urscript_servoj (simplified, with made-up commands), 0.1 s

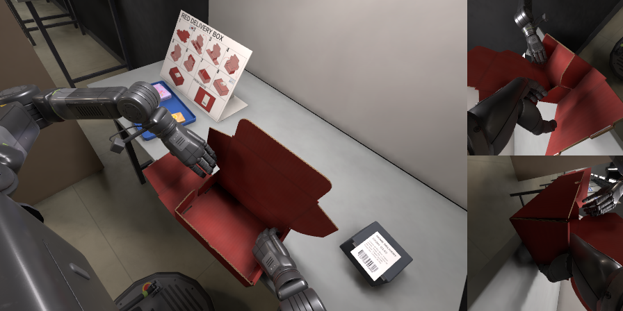R joints 39 58 -64 129 37 -37 -33, 400 -116 24, 68 4 -73, -4 100 1, 3, tips 14 37 123, 20 56 123, 4 55 125, -12 55 121, -27 57 110. L joints 47 64 -42 131 83 -63 -39, 378 175 128, 38 1 -92, -3 100 0, 57, tips 15 -11 124, 21 -82 126, 4 -83 125, -12 -83 121, -28 -86 109. Torso joints 297. Base. Camera 148 -109 635, 52 36 -78, 68 -73 11
right: servoj([0.6738, 1.0181, -1.1221, 2.2505, 0.6538, -0.6472, -0.5742])
right: rq_move(246)
right: set_thumb([0.014, 0.037, 0.123])
right: set_index([0.020, 0.056, 0.123])
right: set_middle([0.004, 0.055, 0.125])
right: set_ring([-0.012, 0.055, 0.121])
right: set_little([-0.027, 0.057, 0.110])
left: servoj([0.8142, 1.1217, -0.7416, 2.2780, 1.4412, -1.1014, -0.6864])
left: rq_move(103)
left: set_thumb([0.015, -0.011, 0.124])
left: set_index([0.021, -0.082, 0.126])
left: set_middle([0.004, -0.083, 0.125])
left: set_ring([-0.012, -0.083, 0.121])
left: set_little([-0.028, -0.086, 0.109])
set_torso([0.297])
set_base([0.000, 0.000, 0.0000])

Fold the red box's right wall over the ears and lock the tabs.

right: servoj([0.6391, 1.0167, -1.1207, 2.2353, 0.6010, -0.6142, -0.5709])
right: rq_move(255)
right: set_thumb([0.020, 0.073, 0.104])
right: set_index([0.021, 0.045, 0.117])
right: set_middle([0.005, 0.045, 0.120])
right: set_ring([-0.011, 0.053, 0.120])
left: servoj([0.7575, 1.3173, -0.6495, 2.2247, 1.6762, -1.0461, -0.9008])
left: set_little([-0.028, -0.085, 0.109])
set_base([0.000, 0.000, -0.0002])
